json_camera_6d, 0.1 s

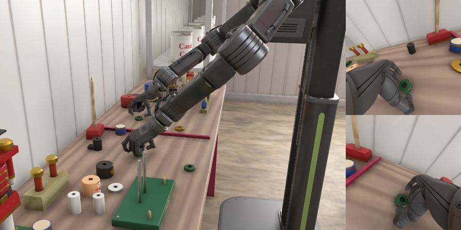R -141 7 1416, -13 99 4, -93 -13 33, 30, tips 12 10 91, 13 69 92, 5 36 62, -8 34 55, -18 33 50. L -113 116 1116, -12 78 61, 95 -10 31, 35, tips 13 -7 93, 12 -72 94, 6 -37 62, -8 -34 55, -18 -32 50. Base. Camera 507, 1 -94 -34
{"right": {"position": [-0.141, 0.007, 1.416], "rotation": [-0.334, -0.008, -0.943, -0.934, -0.134, 0.332], "gripper": 0.030, "thumb": [0.012, 0.010, 0.091], "index": [0.013, 0.069, 0.092], "middle": [0.005, 0.036, 0.062], "ring": [-0.008, 0.034, 0.055], "little": [-0.018, 0.033, 0.050]}, "left": {"position": [-0.113, 0.116, 1.116], "rotation": [-0.302, -0.617, 0.727, 0.946, -0.099, 0.309], "gripper": 0.035, "thumb": [0.013, -0.007, 0.093], "index": [0.012, -0.072, 0.094], "middle": [0.006, -0.037, 0.062], "ring": [-0.008, -0.034, 0.055], "little": [-0.018, -0.032, 0.050]}, "base": [0.000, 0.000, 0.000]}

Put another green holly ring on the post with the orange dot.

{"right": {"position": [-0.141, 0.020, 1.421], "rotation": [-0.341, -0.008, -0.940, -0.931, -0.136, 0.339], "gripper": 0.031, "thumb": [0.012, 0.010, 0.090], "index": [0.013, 0.069, 0.091], "middle": [0.005, 0.036, 0.062], "ring": [-0.008, 0.034, 0.055], "little": [-0.018, 0.033, 0.050]}, "left": {"position": [-0.112, 0.128, 1.120], "rotation": [-0.303, -0.617, 0.726, 0.946, -0.100, 0.310], "gripper": 0.035, "thumb": [0.012, -0.007, 0.093], "index": [0.012, -0.072, 0.094], "middle": [0.006, -0.037, 0.062], "ring": [-0.009, -0.034, 0.055], "little": [-0.017, -0.032, 0.050]}, "base": [0.000, 0.000, 0.000]}
